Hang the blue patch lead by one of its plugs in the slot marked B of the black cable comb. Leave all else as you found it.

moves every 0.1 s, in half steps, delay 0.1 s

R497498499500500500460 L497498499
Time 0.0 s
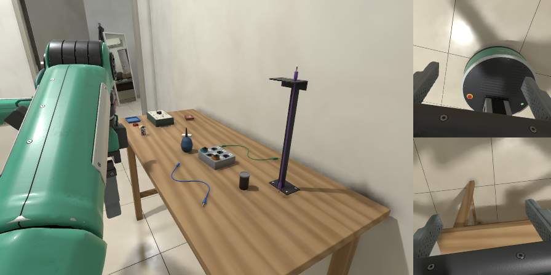C522 R455560336500600500447500585110e473546253 L399576436501600500554500416110e334561490

R500498513500508500460e505494511
R503500536500520500460e511478528
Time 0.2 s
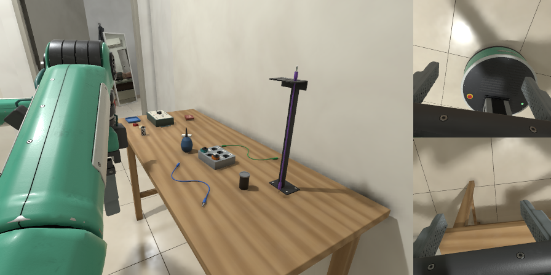C522 R455560336500600500447500585098e473546253 L399576436501600500554500416110e334561490

R506500557500530500472e514464540 Le502500499
R507500567500536500500e513454549
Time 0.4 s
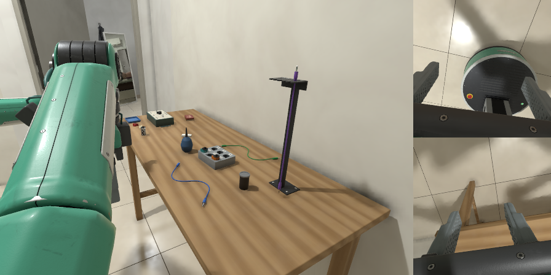C522 R456560341500600500455500589048e474544256 L399576436501600500554500416110e334561490

R508502571502538499500e511450552
R507502574502540499500e508444556
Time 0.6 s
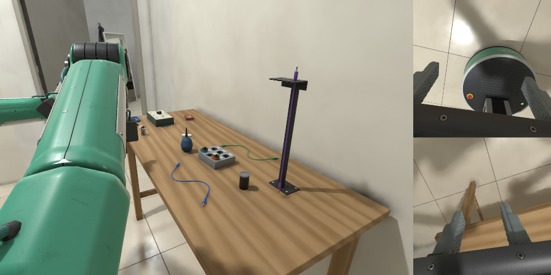C522 R457560348500600500468500595048e475539261 L399576437501600500554500416110e334561490

R508504575502540499500e504438553
R508504575502540499500e503448560
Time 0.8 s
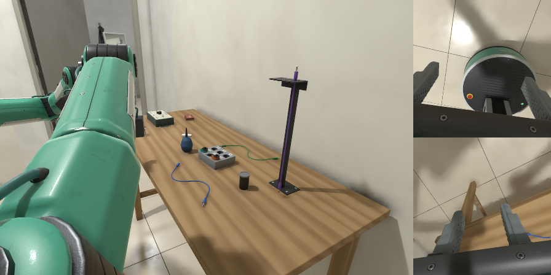C522 R458561356500600500482500598048e476533267 L399576436501600500554500416110e334561490

R508506575502540499500e504468566
R508508575500540500500
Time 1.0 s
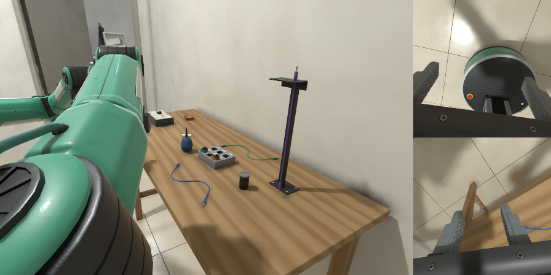C522 R459562364500600500497500600048e476527273 L399576437501600500554500416110e334561490

R510510575500540500500
R508512575502540499500
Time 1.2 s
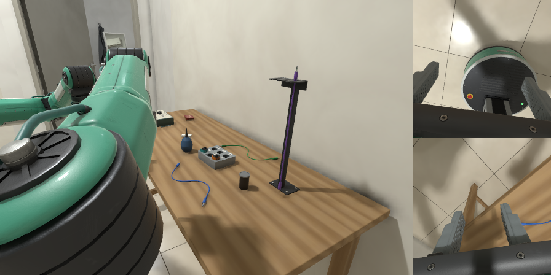C522 R460563372500600499512501599048e477525280 L399576436501600500554500416110e334561490

R507512574502538499500
R509512573502538499500
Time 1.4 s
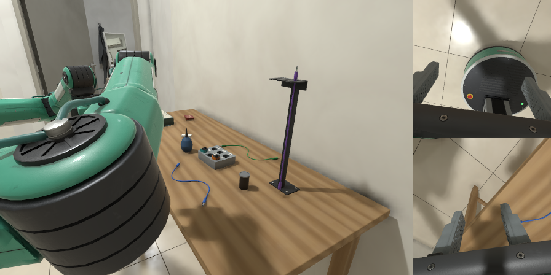C522 R461564381500600500527500596048e477525288 L399576437501600500554500416110e334561490

R509514573502540499500
R508516571502540499500
